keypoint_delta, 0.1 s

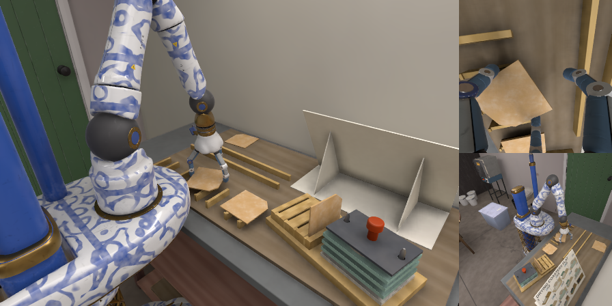R -76 520 856, 6 99 13, 99 -7 14, 115, tips 0 -71 147, 50 29 148, -58 35 146. Base. Camera 1360, -2 47 88, 100 4 0

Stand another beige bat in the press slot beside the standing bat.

R523493506513499488479502508t500508501i500500500m507490501 B500500500
